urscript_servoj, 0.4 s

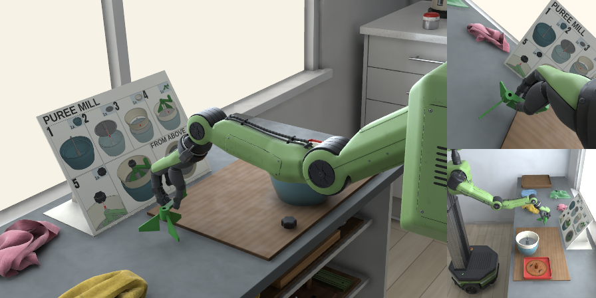R joints 50 -4 51 -64 -4, 734 -103 83, 0 0 -100, 99 11 0, 10, tips 14 32 125, 25 56 126, 5 57 125, -10 41 58. Torso joints 689. Base. Camera -189 808 764, 59 -70 -40, -78 -62 -5
servoj([0.8672, -0.0716, 0.8891, -1.1128, -0.0747])
rq_move(228)
set_thumb([0.014, 0.032, 0.125])
set_index([0.025, 0.056, 0.126])
set_middle([0.005, 0.057, 0.125])
set_ring([-0.010, 0.041, 0.058])
set_torso([0.689])
set_base([0.000, 0.000, 0.0000])

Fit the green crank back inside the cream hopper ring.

servoj([0.7540, 0.0329, 1.2725, -1.3861, 0.0527])
rq_move(255)
set_thumb([0.019, 0.062, 0.112])
set_index([0.021, 0.041, 0.119])
set_middle([0.005, 0.045, 0.118])
set_ring([-0.010, 0.041, 0.057])
set_base([0.000, 0.000, -0.0002])
